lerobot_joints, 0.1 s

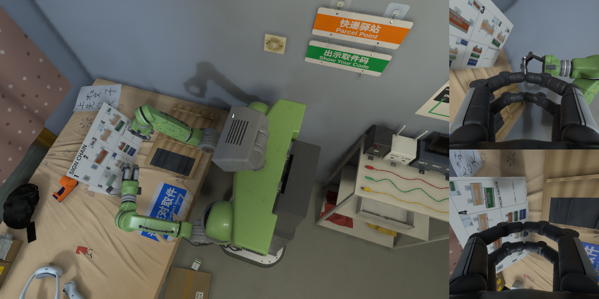R joints -9 13 74 47 125 134 -42, 647 -125 251, 46 -1 -89, -89 2 -46, 0, tips 18 -7 131, 18 6 131, -18 6 131, -18 -7 131. L joints 12 -20 82 56 105 -97 119, 581 61 305, 45 -88 -14, -40 -34 85, 0, tips 18 7 130, 18 -6 131, -18 -6 130, -18 6 130. Torso joints 597. Base. Camera -37 332 1416, 20 -38 -90, -94 -32 -7
{"right_j1.pos": -9.5, "right_j2.pos": 12.8, "right_j3.pos": 73.5, "right_j4.pos": 46.6, "right_j5.pos": 125.1, "right_j6.pos": 134.4, "right_j7.pos": -41.8, "right_grip.pos": 0, "right_thumb_x.pos": 18.4, "right_thumb_y.pos": -7.4, "right_thumb_z.pos": 131.0, "right_index_x.pos": 18.4, "right_index_y.pos": 5.8, "right_index_z.pos": 130.9, "right_middle_x.pos": -18.4, "right_middle_y.pos": 6.4, "right_middle_z.pos": 131.0, "right_ring_x.pos": -18.4, "right_ring_y.pos": -6.6, "right_ring_z.pos": 130.8, "left_j1.pos": 12.4, "left_j2.pos": -19.9, "left_j3.pos": 82.0, "left_j4.pos": 56.2, "left_j5.pos": 105.4, "left_j6.pos": -97.3, "left_j7.pos": 118.9, "left_grip.pos": 0, "left_thumb_x.pos": 18.4, "left_thumb_y.pos": 7.5, "left_thumb_z.pos": 130.3, "left_index_x.pos": 18.4, "left_index_y.pos": -5.6, "left_index_z.pos": 130.7, "left_middle_x.pos": -18.4, "left_middle_y.pos": -5.9, "left_middle_z.pos": 129.9, "left_ring_x.pos": -18.4, "left_ring_y.pos": 5.7, "left_ring_z.pos": 130.2, "t1.pos": 597.5, "forward.pos": 0.0, "left.pos": 0.0, "turn_left.pos": 0.0}

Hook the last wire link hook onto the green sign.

{"right_j1.pos": -9.5, "right_j2.pos": 12.8, "right_j3.pos": 73.5, "right_j4.pos": 46.5, "right_j5.pos": 125.0, "right_j6.pos": 134.4, "right_j7.pos": -41.9, "right_grip.pos": 0, "right_thumb_x.pos": 18.4, "right_thumb_y.pos": -5.8, "right_thumb_z.pos": 129.5, "right_index_x.pos": 18.4, "right_index_y.pos": 0.8, "right_index_z.pos": 128.4, "right_middle_x.pos": -18.4, "right_middle_y.pos": 1.5, "right_middle_z.pos": 128.6, "right_ring_x.pos": -18.4, "right_ring_y.pos": -1.6, "right_ring_z.pos": 128.3, "left_j1.pos": 12.1, "left_j2.pos": -23.9, "left_j3.pos": 84.2, "left_j4.pos": 62.6, "left_j5.pos": 97.1, "left_j6.pos": -91.8, "left_j7.pos": 116.1, "left_grip.pos": 0, "left_thumb_x.pos": 18.4, "left_thumb_y.pos": 2.8, "left_thumb_z.pos": 127.2, "left_index_x.pos": 18.4, "left_index_y.pos": 1.6, "left_index_z.pos": 126.5, "left_middle_x.pos": -18.4, "left_middle_y.pos": 0.8, "left_middle_z.pos": 126.0, "left_ring_x.pos": -18.4, "left_ring_y.pos": -1.1, "left_ring_z.pos": 126.1, "t1.pos": 597.4, "forward.pos": 0.2, "left.pos": 0.0, "turn_left.pos": 0.0}
